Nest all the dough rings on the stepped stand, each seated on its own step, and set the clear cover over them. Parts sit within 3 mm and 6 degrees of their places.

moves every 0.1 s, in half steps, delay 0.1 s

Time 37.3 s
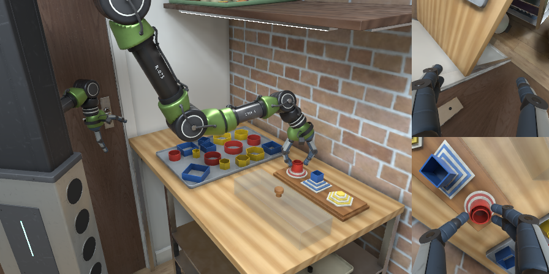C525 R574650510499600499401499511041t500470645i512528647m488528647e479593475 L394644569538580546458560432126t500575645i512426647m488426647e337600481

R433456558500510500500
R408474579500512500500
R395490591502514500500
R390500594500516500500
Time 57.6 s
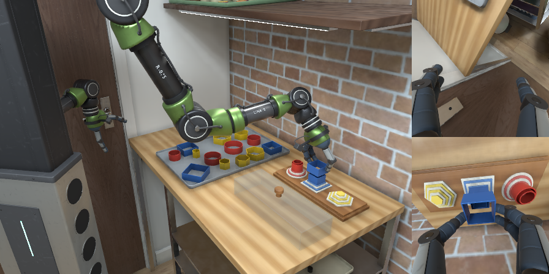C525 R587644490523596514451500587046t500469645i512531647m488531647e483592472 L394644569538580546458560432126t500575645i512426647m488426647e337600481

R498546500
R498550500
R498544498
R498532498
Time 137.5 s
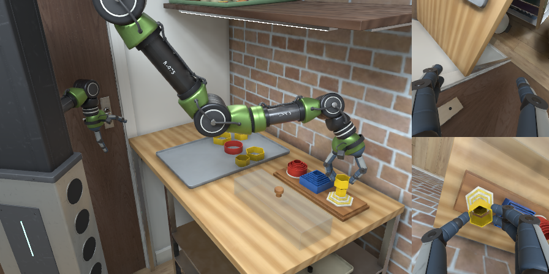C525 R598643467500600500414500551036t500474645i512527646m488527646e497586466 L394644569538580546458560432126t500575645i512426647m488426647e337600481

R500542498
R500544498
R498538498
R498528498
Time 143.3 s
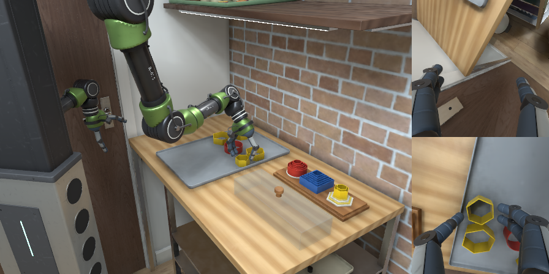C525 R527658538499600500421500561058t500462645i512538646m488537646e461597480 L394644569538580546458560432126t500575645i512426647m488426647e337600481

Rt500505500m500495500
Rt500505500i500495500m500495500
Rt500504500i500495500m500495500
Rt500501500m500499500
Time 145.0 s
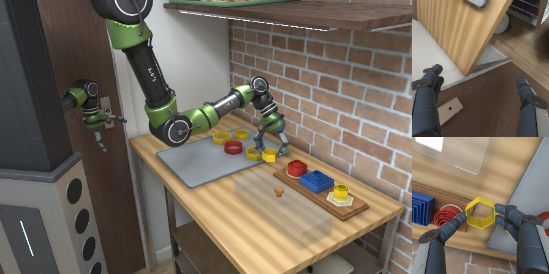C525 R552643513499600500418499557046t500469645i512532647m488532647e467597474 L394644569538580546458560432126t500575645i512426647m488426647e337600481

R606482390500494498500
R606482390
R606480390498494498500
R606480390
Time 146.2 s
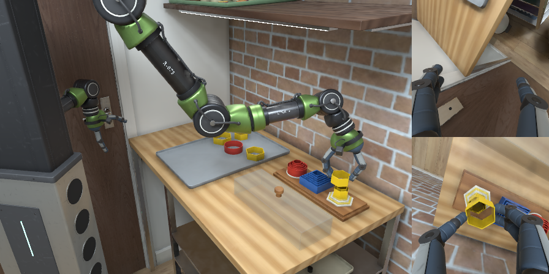C525 R597641468499600500414499551046t500469645i512532647m488532647e496586467 L394644569538580546458560432126t500575645i512426647m488426647e337600481

hold
hold
hold
hold
hold
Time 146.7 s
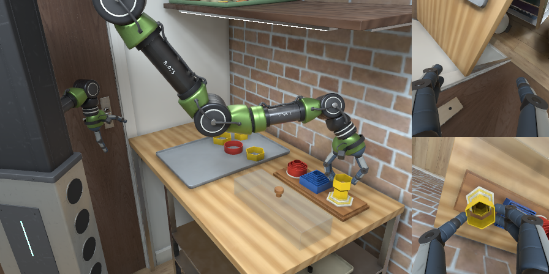C525 R598643467500600500414500551046t500469645i512532647m488532647e497585466 L394644569538580546458560432126t500575645i512426647m488426647e337600481

R498512500498498502500
R498528502497498505500
R500544502
R498550500
R498542498
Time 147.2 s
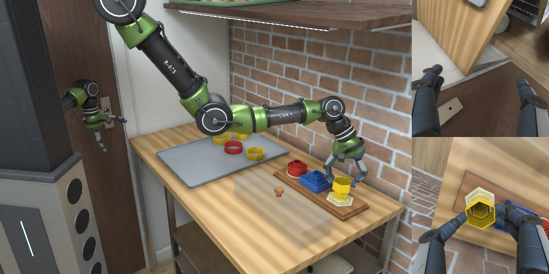C525 R598647468498600499414499550046t500469645i512532647m488532647e498585467 L394644569538580546458560432126t500575645i512426647m488426647e337600481

R498530498
R498516498
hold
hold
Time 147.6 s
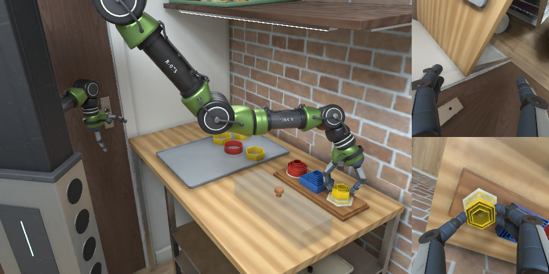C525 R598653468498600499414499550046t500469645i512532647m488532647e499584467 L394644569538580546458560432126t500575645i512426647m488426647e337600481

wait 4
Rt500504499i500496499m500496499
R498496498t500501500i500499500m500499500
Rt500498500i500502500m500502500
R498490498t500497500i500503500m500503500
R496470501500498500500t500496500i500504500m500504500
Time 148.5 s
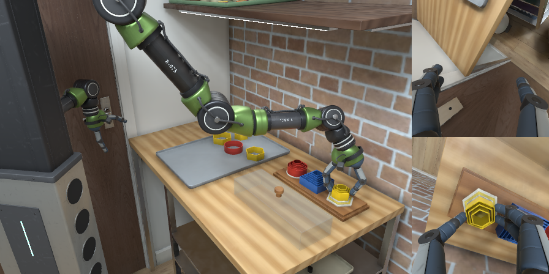C525 R598653468498600499414499550048t500468646i512533647m488532647e499584467 L394644569538580546458560432126t500575645i512426647m488426647e337600481

R493448509500494500500t500492500i500508500m500508500
R479438537500486500500t500492500
R461438570500478500500
R445456600500472500500
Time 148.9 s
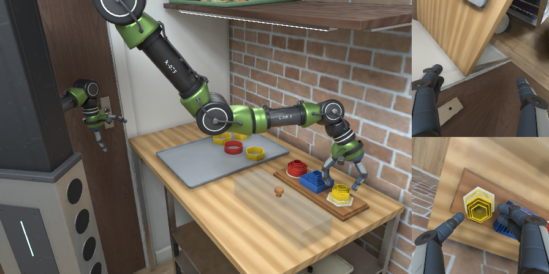C525 R597647469498600499412499548061t500461646i512539647m488539647e497585467 L394644569538580546458560432126t500575645i512426647m488426647e337600481

R435476618500468500500
R433492626502466500500t500499500
R431500629502464500500
R431504629502462500500
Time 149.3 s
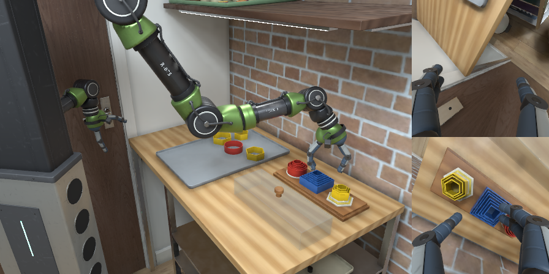C525 R589642486498600498406499533066t500458645i512541647m488541647e489589471 L394644569538580546458560432126t500575645i512426647m488426647e337600481

R429504629502460500500
R431504629502460500500
R429504629502458500500
R431504631502458500500
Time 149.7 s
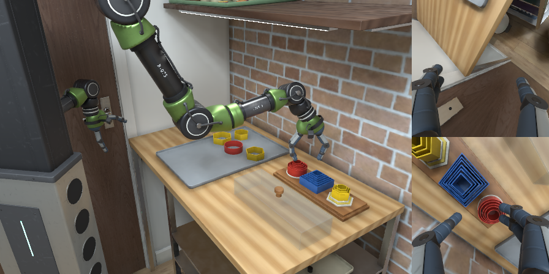C525 R579643506499600498401499513067t500458645i512541647m488541647e482592476 L394644569538580546458560432126t500575645i512426647m488426647e337600481

R429506631502458500500
R431504631502456500500
R431504631502456500500
R431504631502456502500
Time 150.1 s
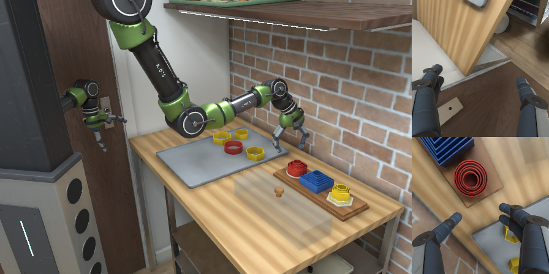C525 R568644527500600498400500490067t500458645i512541647m488541647e478593480 L394644569538580546458560432126t500575645i512426647m488426647e337600481

R429504631502456502500
R429504631502458500500
R429504629502458500500
R429504631502458500500
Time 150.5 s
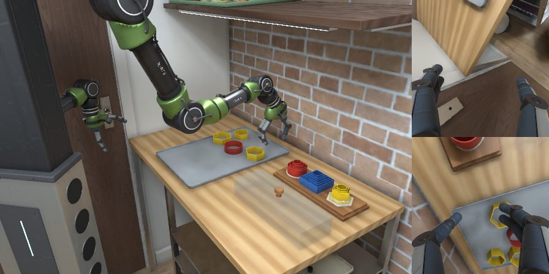C525 R558645548500600499406499467067t500458645i512541647m488541647e476592486 L394644569538580546458560432126t500575645i512426647m488426647e337600481

R431502631502460500500
R431504631502460502500
R431502631502462502500
R431504631502464500500
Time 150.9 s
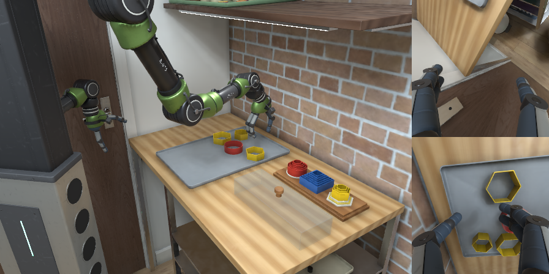C525 R547646569500600499415499447067t500458645i512541647m488541647e476589494 L394644569538580546458560432126t500575645i512426647m488426647e337600481

R431506627502466500500
R435516616502470500500
R445524598502474500500
R459532570502480500500
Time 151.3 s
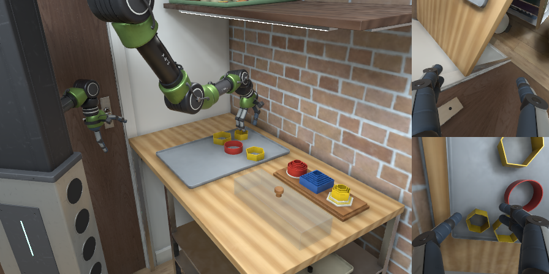C525 R537648589500600499427499432067t500458645i512541647m488541647e476583505 L394644569538580546458560432126t500575645i512426647m488426647e337600481

R475532542
R487524520
R493512507502496502500
hold
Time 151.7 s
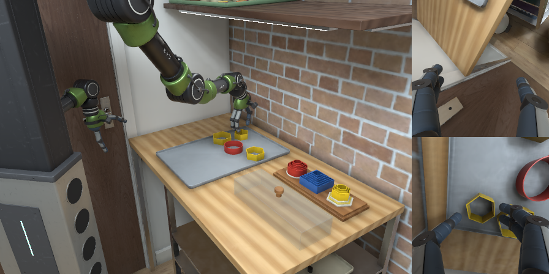C525 R533653598500600499433500426067t500458645i512541647m488541647e477579512 L394644569538580546458560432126t500575645i512426647m488426647e337600481

hold
R499498496500500500500
hold
hold
R498498498
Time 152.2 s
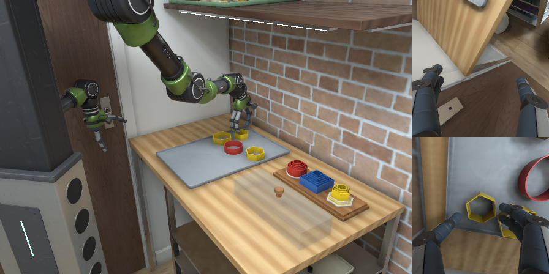C525 R532654598499600500433500425067t500458645i512541647m488541647e478578512 L394644569538580546458560432126t500575645i512426647m488426647e337600481

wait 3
R498510498
R496524499
R496536499
R496536499
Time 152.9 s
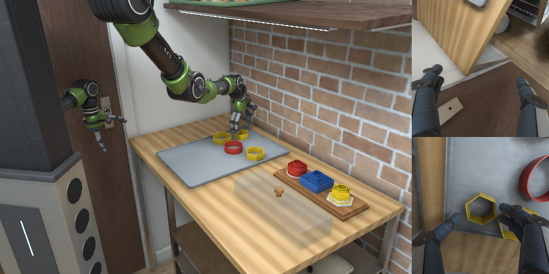C525 R532656598499600500433499425067t500458645i512541647m488541647e478578513 L394644569538580546458560432126t500575645i512426647m488426647e337600481

R498526498
R498514498
hold
hold
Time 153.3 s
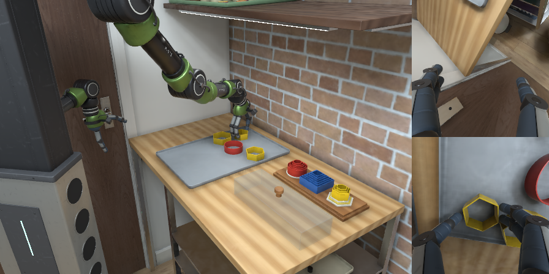C525 R532660598499600500434499425067t500458645i512541647m488541647e479576515 L394644569538580546458560432126t500575645i512426647m488426647e337600481

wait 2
Rt500505500i500495500m500495500
hold
Rt500505500i500495500m500495500
Rt500505500i500495500m500495500
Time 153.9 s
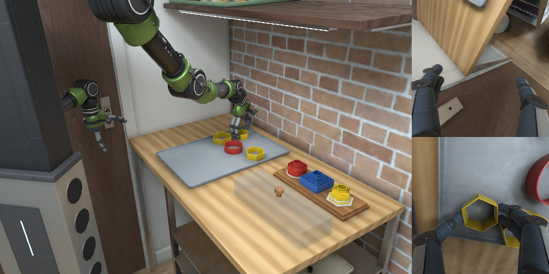C525 R532660598500600500433500425059t500461645i512538647m488538647e479576515 L394644569538580546458560432126t500575645i512426647m488426647e337600481

Rt500501500i500495500m500495500
Rt500502500i500498500m500498500
Rt500506499i500497499m500497499
Rt500510498i500495499m500495499
R498484498t500510498i500494499m500494499
R498460498t500510499i500493499m500493499
R502438488500504500500t500509499i500492499m500492499
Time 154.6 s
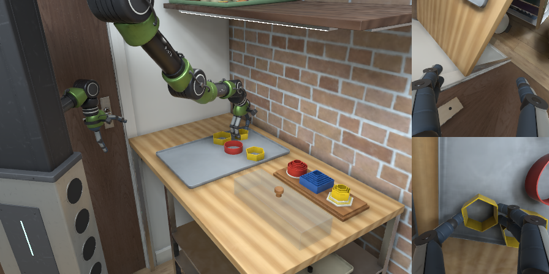C525 R532660598500600500433500425056t500463645i512536647m488536647e479576515 L394644569538580546458560432126t500575645i512426647m488426647e337600481

R512426470500510500500
R528432440500518500500
R544448407500524500500
R557464383500530500500
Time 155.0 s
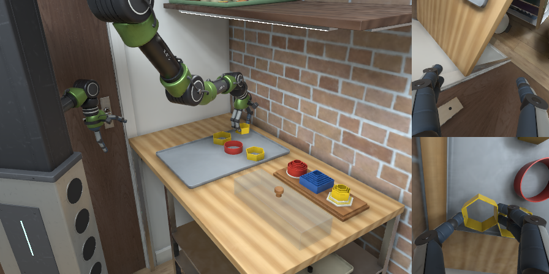C525 R534651595500600500430500428056t500463645i512536647m488536647e477581509 L394644569538580546458560432126t500575645i512426647m488426647e337600481

R563476370500534500500
R566482364500538500500
R566484362498540500500
R566486362498542500500
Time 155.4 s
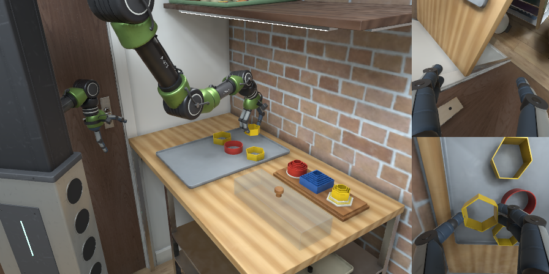C525 R543646577499600501419500441056t500463645i512536647m488536647e476587498 L394644569538580546458560432126t500575645i512426647m488426647e337600481

R566486362498542500500
R566486362498544498500
R568486361498544498500
R568486361500544498500
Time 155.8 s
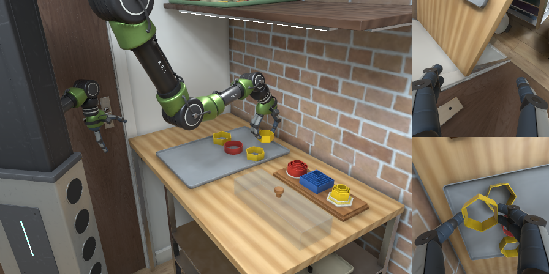C525 R554644555499600500408500461056t500463645i512536647m488536647e475591488 L394644569538580546458560432126t500575645i512426647m488426647e337600481

R568486361500546500500
R565486360500546500500
R566486362498546500500
R566486362498546500500
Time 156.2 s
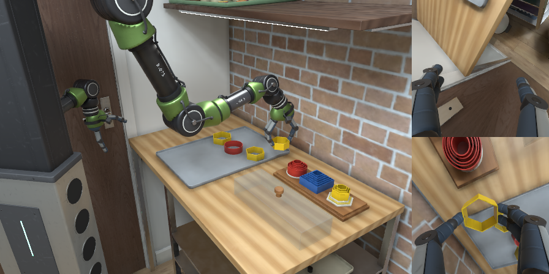C525 R565642534499600501401500484056t500463645i512536647m488536647e477593481 L394644569538580546458560432126t500575645i512426647m488426647e337600481

R568486361498544500500
R568486361498544498500
R568486361498544498500
R566486362498542498500
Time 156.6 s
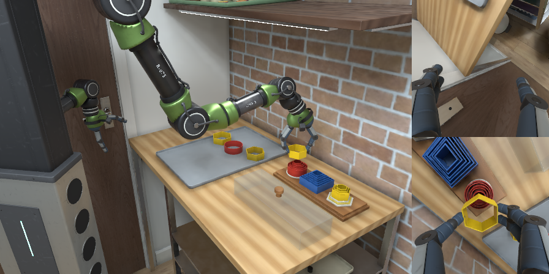C525 R575640512499600500400499509056t500463645i512536647m488536647e481592477 L394644569538580546458560432126t500575645i512426647m488426647e337600481

R566486362500542500500
R566484362500538500500
R566486362500538500500
R562494366498534498500
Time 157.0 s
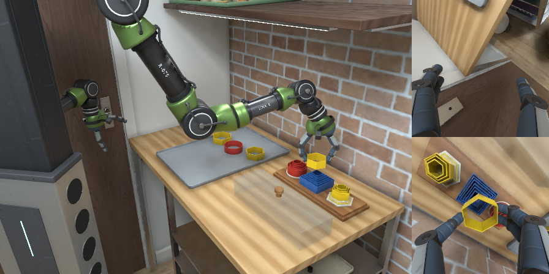C525 R586639491499600501405499531056t500463645i512536647m488536647e487590472 L394644569538580546458560432126t500575645i512426647m488426647e337600481

R558506379498530498500
R545518403500524498500
R529528435500518500500
R513526464
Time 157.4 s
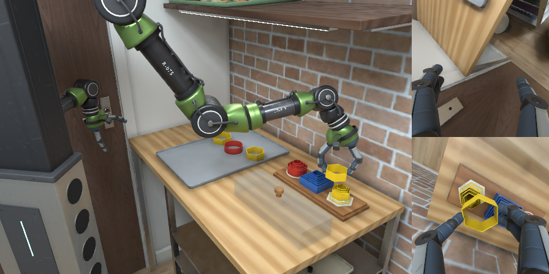C525 R596639472499600500412499547056t500463645i512536647m488536647e495587468 L394644569538580546458560432126t500575645i512426647m488426647e337600481

R504518483
hold
hold
R498498498500500498500
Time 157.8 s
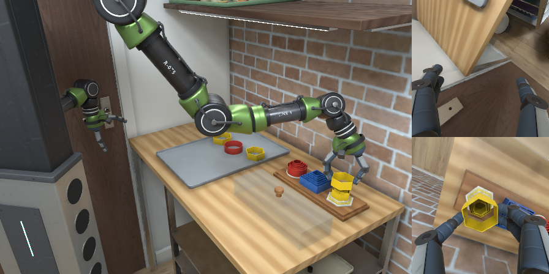C525 R598643468499600500414499551056t500463645i512536647m488536647e497585466 L394644569538580546458560432126t500575645i512426647m488426647e337600481

hold
hold
hold
hold
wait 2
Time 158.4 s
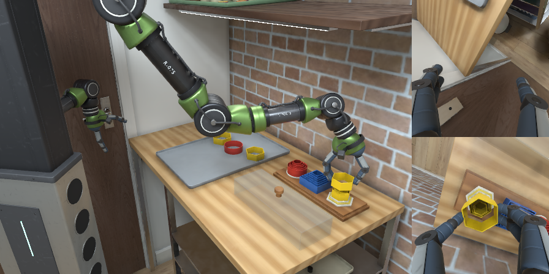C525 R598643468500600500414500551056t500463645i512536647m488536647e497586466 L394644569538580546458560432126t500575645i512426647m488426647e337600481

R496496499
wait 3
R498516498500500502500
R500536498
R500552498500498502500
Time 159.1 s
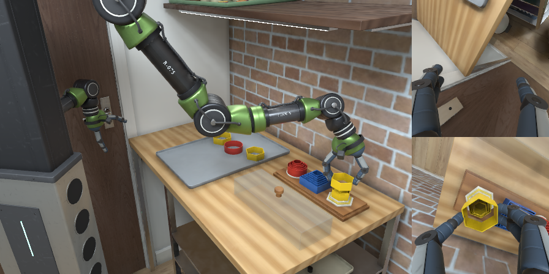C525 R598644468499600500414499551056t500463645i512536647m488536647e497586466 L394644569538580546458560432126t500575645i512426647m488426647e337600481

R500558498
R498550498
R496536499502500500500
R496520499
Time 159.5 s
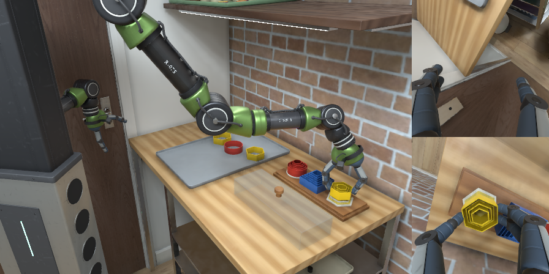C525 R598653468498600500413499550056t500463645i512536647m488536647e498585466 L394644569538580546458560432126t500575645i512426647m488426647e337600481

R498508498
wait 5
R498496498t500504500i500496500m500496500
Rt500499500i500499500m500499500
R498494498t500499500i500502500m500502500
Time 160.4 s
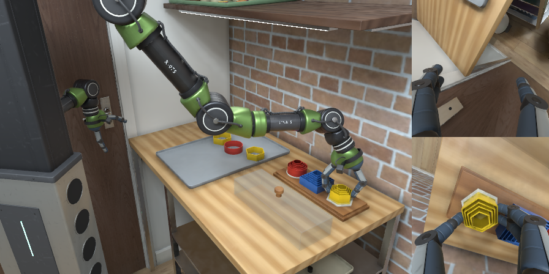C525 R598654468499600501413498550056t500463645i512536647m488536647e498584466 L394644569538580546458560432126t500575645i512426647m488426647e337600481

R498490498t500498500i500503500m500503500
R496470501t500497500i500504500m500504500
R493448505500498500500t500492500i500508500m500508500
R476432530502492498500t500488500i500511500m500511500
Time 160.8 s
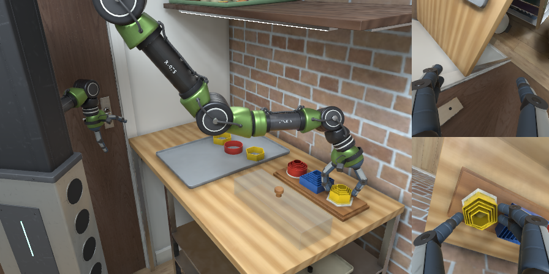C525 R598652468499600501413498550062t500460645i512539647m488539647e498585466 L394644569538580546458560432126t500575645i512426647m488426647e337600481

R455432557506488497500
R435450586508484497500
R422472606510482497500
R415490617510480497500
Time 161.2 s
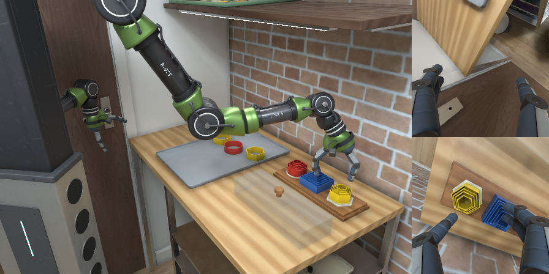C525 R592643477500600503411499545083t500449645i512549647m488549647e492588468 L394644569538580546458560432126t500575645i512426647m488426647e337600481

R411498619511478494500m500501500
R412502621511478494500
R410502621514478496500
R410502621514476496500
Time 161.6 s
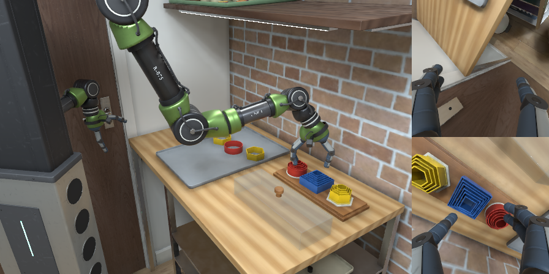C525 R578643496503600509406499534084t500449645i512549647m488550647e480594470 L394644569538580546458560432126t500575645i512426647m488426647e337600481

R410502621514476496500
R412504621514476496500
R412504621514476498500
R410504621514476498500
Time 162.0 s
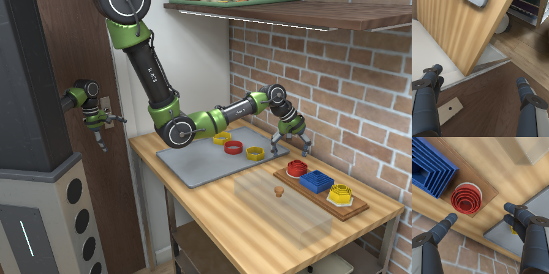C525 R565644515503599516402500522084t500449645i512549647m488550647e470597472 L394644569538580546458560432126t500575645i512426647m488426647e337600481

R410504621514476498500
R410506621512478498500
R413510619512480498500
R422526606510482501500
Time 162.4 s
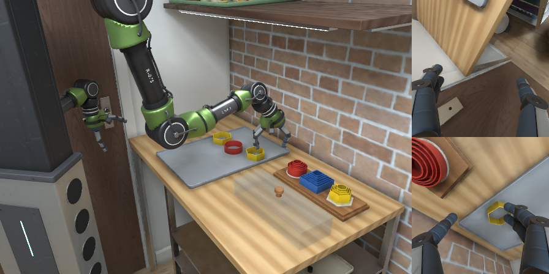C525 R552645535502597522400500509084t500449645i512549647m488550647e464598473 L394644569538580546458560432126t500575645i512426647m488426647e337600481

R435542586510484501500
R456548559
R474546532506492499500
R488530514
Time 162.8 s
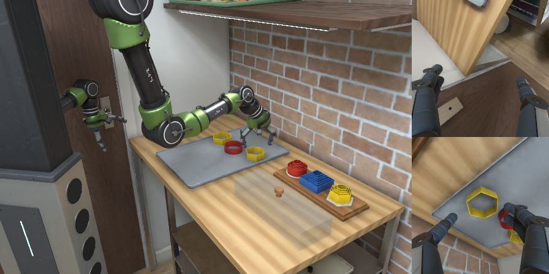C525 R542651548500596527400500502084t500449645i512549647m488550647e461598474 L394644569538580546458560432126t500575645i512426647m488426647e337600481

R495516505502498500500
hold
hold
hold
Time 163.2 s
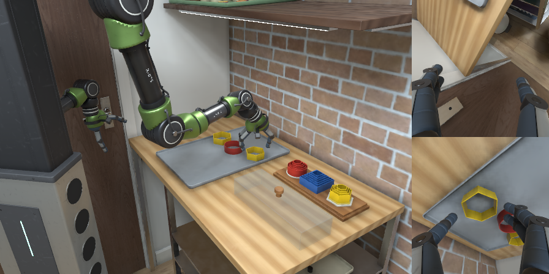C525 R541654550500596528400500500084t500449645i512549647m488550647e461598474 L394644569538580546458560432126t500575645i512426647m488426647e337600481

hold
hold
hold
hold
R499498496
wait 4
R498512500
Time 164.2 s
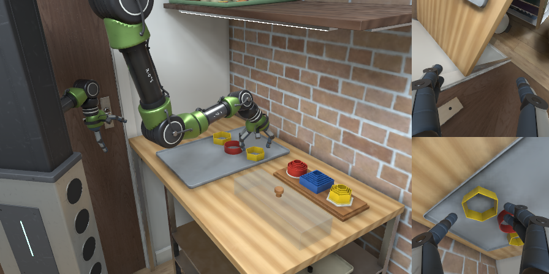C525 R541654549500596528400500500084t500449645i512549647m488550647e461598474 L394644569538580546458560432126t500575645i512426647m488426647e337600481

R498526500
R498538500
R498540498
R498530498
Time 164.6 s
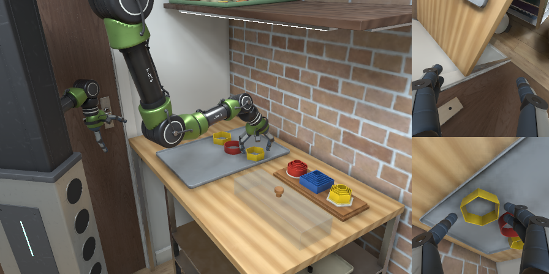C525 R541658550500596528400500500084t500449645i512549647m488550647e461598475 L394644569538580546458560432126t500575645i512426647m488426647e337600481

hold
hold
hold
hold
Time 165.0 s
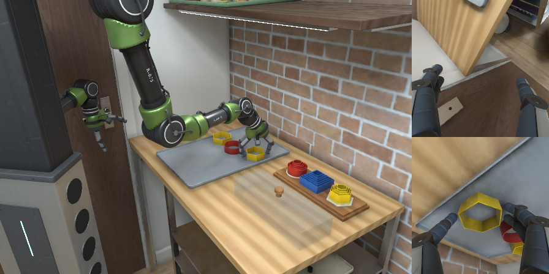C525 R541661549500596528400500500084t500449645i512549647m488550647e462598475 L394644569538580546458560432126t500575645i512426647m488426647e337600481

Rt500505500i500496500m500496500
Ri500495500
Rt500505500m500495500
Rt500505500i500495500m500495500
Rt500505500i500495500m500495500
Rt500505500i500495500m500495500
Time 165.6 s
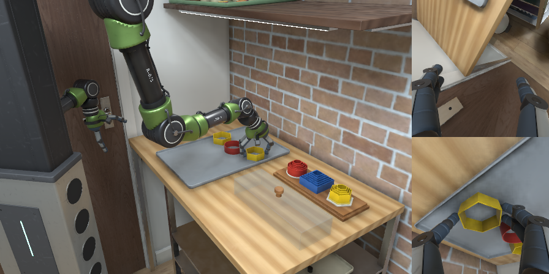C525 R541661549500596528400500500073t500455645i512545647m488545647e461598475 L394644569538580546458560432126t500575645i512426647m488426647e337600481

Rt500505500i500495500m500495500
Rt500501500i500500499m500500499
Rt500504500i500498500m500498500
Rt500507500i500495500m500495500
R498494498t500510499i500492500m500493500
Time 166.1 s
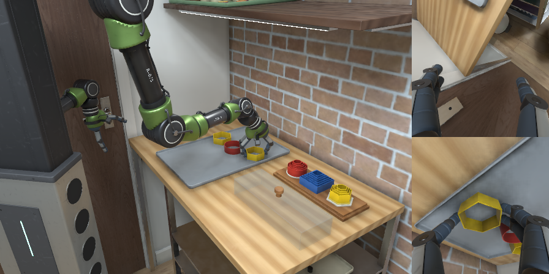C525 R541661549500596528400500500068t500458645i512542646m488542646e461598475 L394644569538580546458560432126t500575645i512426647m488426647e337600481

R498472498t500509499m500493500
R501444494t500509499i500492499m500492499
R511414478500506500500
R526398456500510500500
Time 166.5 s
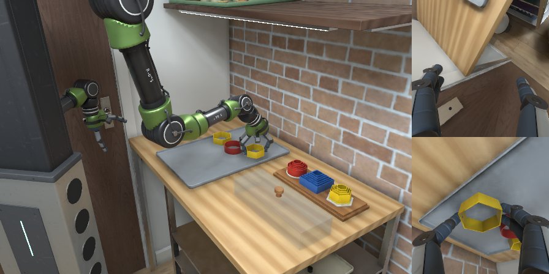C525 R541657549500596528400500501066t500459645i512541647m488542647e461598474 L394644569538580546458560432126t500575645i512426647m488426647e337600481

R546410427500516500500t500509499
R563434400500518500500
R577458382500520500500
R582474374500522500500
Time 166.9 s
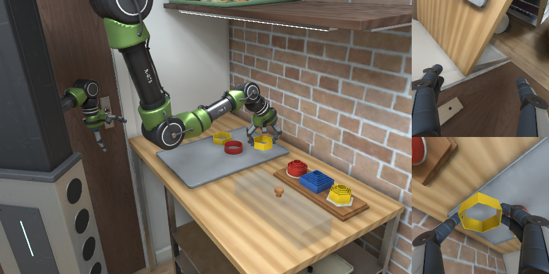C525 R549644538502596528400500509066t500459645i512541647m488541646e461598472 L394644569538580546458560432126t500575645i512426647m488426647e337600481

R585482369500522500500
R583486369498524500500
R585486369498524500500
R583486369498526498500
